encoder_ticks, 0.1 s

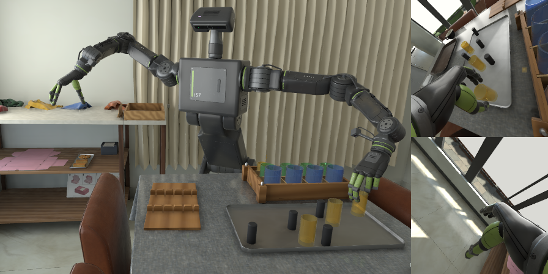R joints 31 120 -37 119 77 -54 63, 355 -523 1008, 0 0 -100, 78 -63 0, 96, tips 15 -12 123, 21 106 124, 4 106 125, -13 107 122, -28 104 102. L joints 99 90 -124 63 141 -54 -79, 368 625 824, 0 0 -100, -87 49 0, 52, tips 15 -13 125, 24 -81 126, 7 -80 126, -10 -40 66, -21 -39 59. Torso joints 375. Base. Camera 1437 520 1219, -91 -35 -24, -37 93 4
2399,3409,1627,3405,2929,1429,2768,96,15,-12,123,21,106,124,4,106,125,-13,107,122,-28,104,102,3175,3074,641,2763,3653,1430,1151,52,15,-13,125,24,-81,126,7,-80,126,-10,-40,66,-21,-39,59,375,0,0,2048

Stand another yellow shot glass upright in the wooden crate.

2399,3409,1627,3405,2929,1429,2768,96,15,-12,123,21,106,124,4,106,125,-13,107,122,-28,104,102,3171,3071,638,2761,3660,1434,1145,52,15,-14,125,24,-80,126,7,-81,126,-10,-40,66,-21,-39,60,375,0,0,2048
